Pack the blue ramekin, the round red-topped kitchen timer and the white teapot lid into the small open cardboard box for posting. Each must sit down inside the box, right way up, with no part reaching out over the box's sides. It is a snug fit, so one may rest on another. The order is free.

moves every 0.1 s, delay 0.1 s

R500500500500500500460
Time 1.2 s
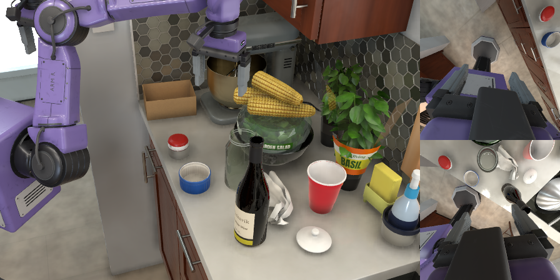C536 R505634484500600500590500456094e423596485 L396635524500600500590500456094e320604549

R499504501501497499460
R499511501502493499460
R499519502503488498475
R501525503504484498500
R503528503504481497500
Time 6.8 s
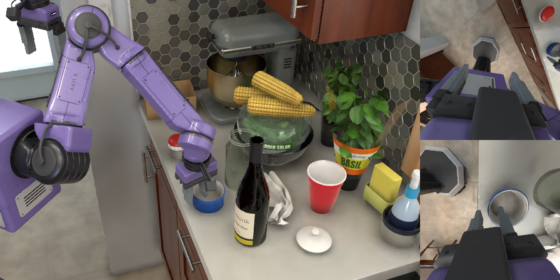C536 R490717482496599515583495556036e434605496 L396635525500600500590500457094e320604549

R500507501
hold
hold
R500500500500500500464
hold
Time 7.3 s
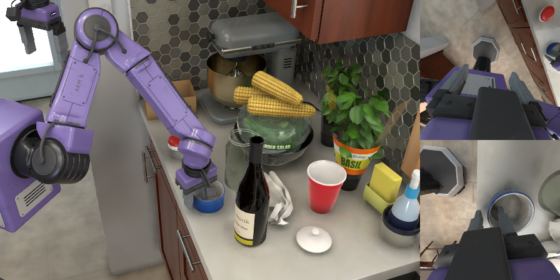C536 R489721483497599515583495556036e436606497 L396635525500600500590500457094e320604549

hold
hold
hold
hold
R499486503
R498473509e475493500
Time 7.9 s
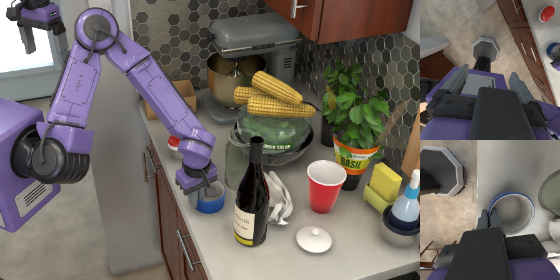C536 R489721483496599515583495556009e436606497 L396635524500600500590500457094e320604549

R495468526e466490498
R491472545e466491496
R489479558500499500500e473489490
R489483562e482489486
R490485563501499500500e492489484
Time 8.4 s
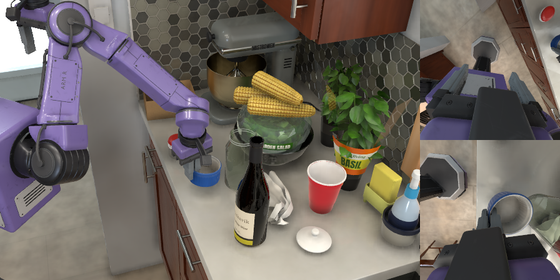C536 R486708500496599514582495556009e423603495 L396635525500600500590500457094e320604549

R491485563e497492488
R490486563501499500500e501495493
R489486564501499500500e503500499
R489487564e506502502
R489487563501499500500e509504505
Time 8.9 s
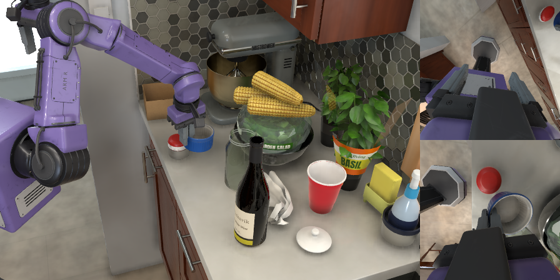C536 R481702530496599513582495557009e421600491 L396635524500600500590500456094e320604549

R489488560e510506508
R489489557e511507510
R488491550e510508510
R486494546501499500500e507509511
R484494548e508512513
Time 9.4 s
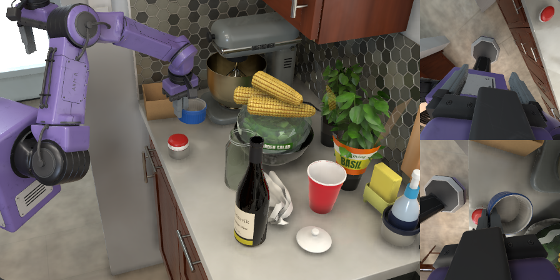C536 R476697557496599513581495558009e425603496 L396635525500600500590500456094e320604549

R484493555e508518519
R483493561e511523523
R483496563e513529526
R484499563
R485502560
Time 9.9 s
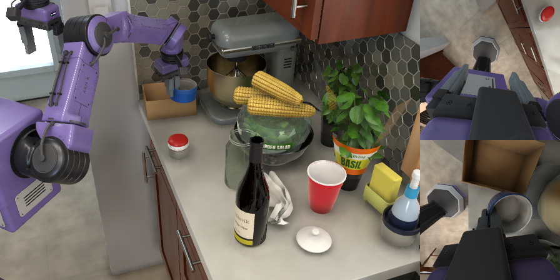C536 R467695584496599513581496559009e430613505 L396635525500600500590500457094e320604549

R487506551
R490507539
R495505523
hold
hold
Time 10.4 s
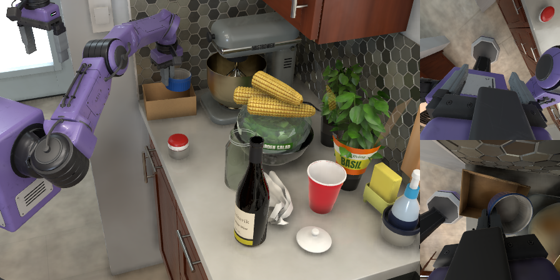C536 R463697603496599514581495559009e435632517 L396635525500600500590500456094e320604549

hold
hold
hold
R500510503
R500522504
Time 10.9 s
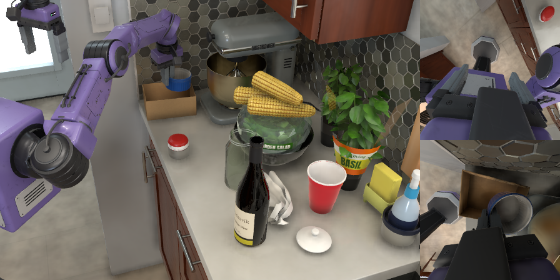C536 R463697603496599514581495559009e435633517 L396635525500600500590500456094e320604549

R500536504
R500541502
R500538500
R500530500501500499500
R500521500
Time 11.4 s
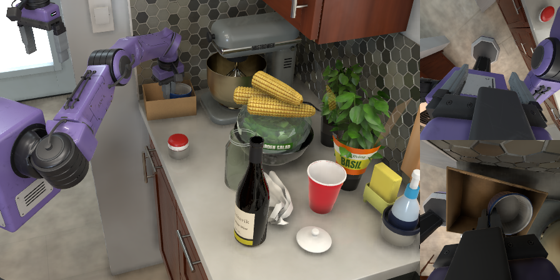C536 R463714604496599514581495559009e436640520 L396635525500600500590500457094e320604549

R499514500
R499508499
hold
hold
hold
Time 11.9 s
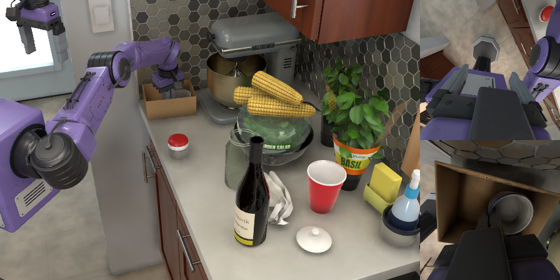C536 R463719604497599515581493559009e435642520 L396635524500600500590500456094e320604549

R500501500499500501516
hold
hold
hold
R500497500
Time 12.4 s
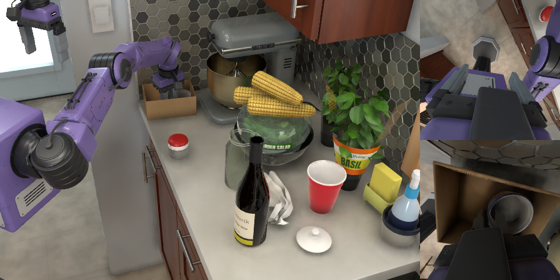C536 R463720604497599514581494559025e436643521 L396635525500600500590500457094e320604549

R500485498
R501471495500499500500
R502456490500497500500
R503448484499495500500
R505451470498490500500e493456481
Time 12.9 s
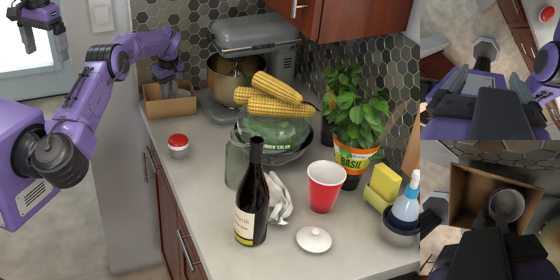C536 R464708602496599514579494560025e435636519 L396635525500600500590500457094e320604549

R507462457497486499540
R510475446496482499540
R511484440496480498540
R511493438496479498523
R511498437496479498500
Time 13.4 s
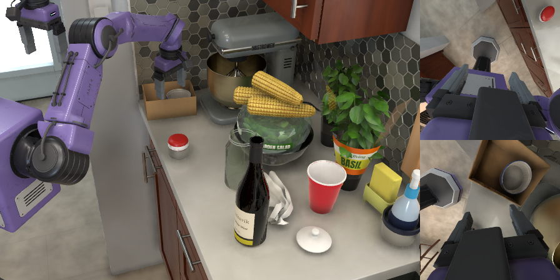C536 R468693580496599509561495579088e432614506 L396635525500600500590500456094e320604549

R511503437495480498500
R511507438495480497500e498477470
R510516440496480497500e499482475
R510523445497481497500
R508528459497485498500
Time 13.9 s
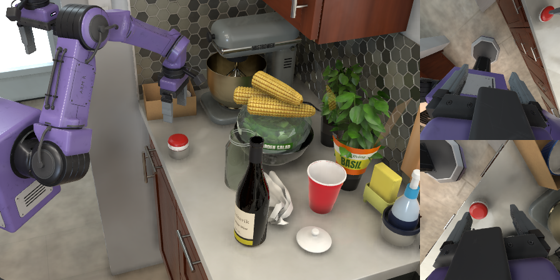C536 R473697551498600503532498595088e432601491 L396635524500600500590500457094e320604549

R505528474497489498500
R502519488498493499500
hold
R500501499
hold
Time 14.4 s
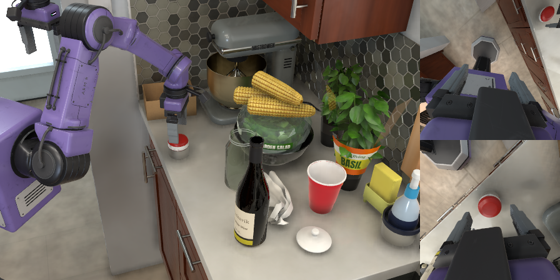C536 R475706542500600500519500598088e434600488 L396635525500600500590500457094e320604549

hold
hold
R500513501
R500526501
R499535500
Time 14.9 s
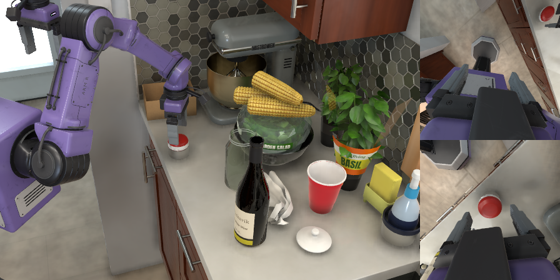C536 R475708542500600500519500598088e435600489 L396635524500600500590500456094e320604549

R500536499
R500529499
R500519499
R499509500e499504506
hold
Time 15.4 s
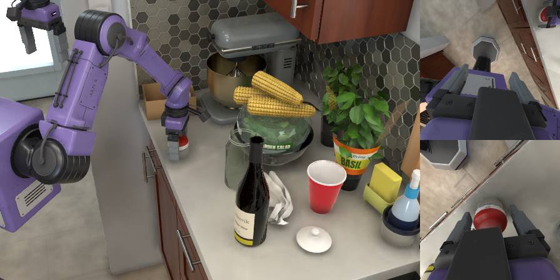C536 R475722542500600500519500598088e439606495 L396635525500600500590500456094e320604549

hold
R500500500500500500460
R501500500500500500460
R500500500500500500460
R500500500500500500490
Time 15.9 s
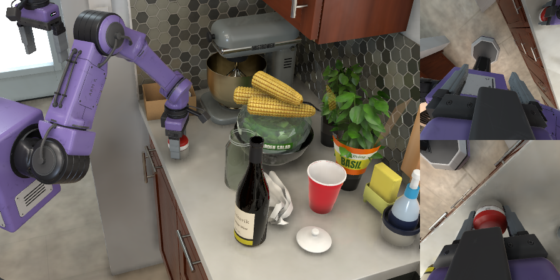C536 R474722542500600500519500598061e439607496 L396635525500600500590500456094e320604549

R500500500500500500490
R500500500500500500490
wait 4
R500486500
R499473503500499500500
R495462514501497499500
R490460527501494499500
R486464540501492499500
